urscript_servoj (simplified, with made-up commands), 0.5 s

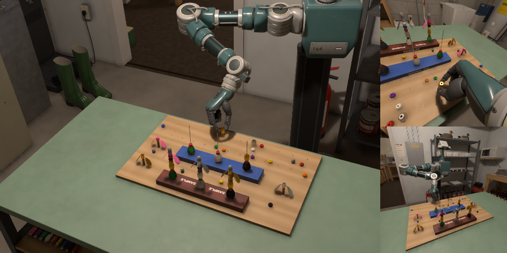R joints 71 94 -87 136 -147 73 -50, 434 -362 65, 41 18 -89, 42 -91 0, 4, tips 15 32 124, 16 57 125, 7 44 69, -10 40 61, -21 39 55. Torso joints 622. Base. Camera 1659 -247 1054, -77 -14 -62, -13 99 -6
servoj([1.2379, 1.6391, -1.5237, 2.3771, -2.5714, 1.2769, -0.8690])
rq_move(245)
set_thumb([0.015, 0.032, 0.124])
set_index([0.016, 0.057, 0.125])
set_middle([0.007, 0.044, 0.069])
set_ring([-0.010, 0.040, 0.061])
set_little([-0.021, 0.039, 0.055])
set_torso([0.622])
set_base([0.000, 0.000, 0.0000])

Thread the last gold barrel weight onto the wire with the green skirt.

servoj([1.3539, 1.6210, -1.3338, 2.1474, -2.2843, 1.2749, -1.2033])
rq_move(255)
set_thumb([0.016, 0.046, 0.119])
set_index([0.018, 0.045, 0.120])
set_middle([0.007, 0.044, 0.064])
set_ring([-0.010, 0.041, 0.057])
set_little([-0.021, 0.041, 0.051])
